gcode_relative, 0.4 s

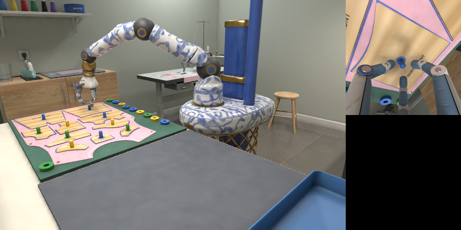R 464 -486 62, 5 -21 -98, 3 -98 21, 38, tips 0 -28 147, 23 13 147, -23 13 147. Base. Camera 910 747 386, -61 -73 -32, -76 65 -3

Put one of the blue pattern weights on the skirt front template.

G91 G1 X-59.8 Y36.6 Z24.2 A4.1 B1.7 C7.4 S52.5
M100 (index) 0.6 0.9 -0.1
